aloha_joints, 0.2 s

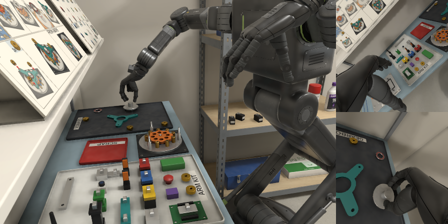R joints 96 84 -122 114 36 -65 103, 391 -486 793, 0 0 -100, 64 -77 0, 34, tips 15 22 124, 24 71 125, 6 72 125, -10 40 66, -21 39 60. L joints 62 90 -27 144 95 -77 33, 302 261 1053, -1 0 -100, -91 41 1, 96, tips 15 12 123, 21 -106 124, 4 -106 125, -13 -107 122, -28 -104 102. Torso joints 261. Base. Camera 648 648 1185, -34 -86 -38, -92 38 -4
[1.084, 1.562, -0.479, 2.510, 1.667, -1.345, 0.581, 1.00, 0.015, 0.012, 0.123, 0.021, -0.106, 0.124, 0.004, -0.106, 0.125, -0.013, -0.107, 0.122, -0.028, -0.104, 0.102, 1.681, 1.467, -2.137, 1.997, 0.625, -1.132, 1.789, 0.36, 0.015, 0.022, 0.124, 0.024, 0.071, 0.125, 0.006, 0.072, 0.125, -0.010, 0.040, 0.066, -0.021, 0.039, 0.060, 0.261, 0.000, 0.000, 0.000]

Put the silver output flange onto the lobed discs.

[1.084, 1.562, -0.479, 2.510, 1.666, -1.345, 0.581, 1.00, 0.015, 0.012, 0.123, 0.021, -0.106, 0.124, 0.004, -0.106, 0.125, -0.013, -0.107, 0.122, -0.028, -0.104, 0.102, 1.658, 1.455, -2.145, 1.978, 0.607, -1.106, 1.808, 0.36, 0.015, 0.022, 0.125, 0.024, 0.071, 0.126, 0.006, 0.072, 0.125, -0.010, 0.040, 0.067, -0.021, 0.039, 0.060, 0.261, 0.000, 0.000, 0.000]
